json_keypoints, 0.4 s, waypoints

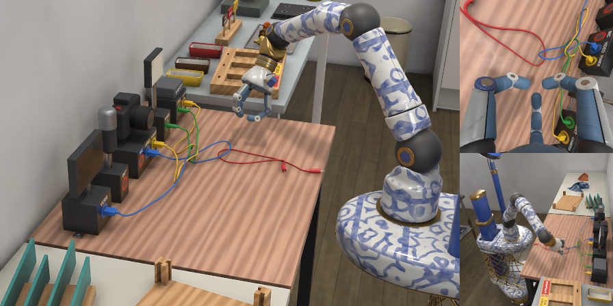R 535 -184 83, 26 52 -81, 96 -6 27, 22, tips 0 -19 132, 16 9 133, -17 10 133. Base. Camera 135 1695 989, 20 -86 -47, -97 -24 3
{"arm": {"points": [503.2, -246.6, 180.3, 514.3, -182.6, 77.2, 555.0, -185.2, 88.7], "thumb": [0.0, -19.5, 132.5], "index": [16.1, 9.4, 132.9], "middle": [-16.7, 9.8, 132.5]}, "base": [0.0, 0.0, 0.000]}

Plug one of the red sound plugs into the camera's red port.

{"arm": {"points": [485.4, -221.8, 179.5, 468.3, -163.3, 73.8, 506.7, -147.2, 85.4], "thumb": [0.0, -19.4, 132.5], "index": [16.1, 9.3, 133.0], "middle": [-16.6, 9.8, 132.6]}}
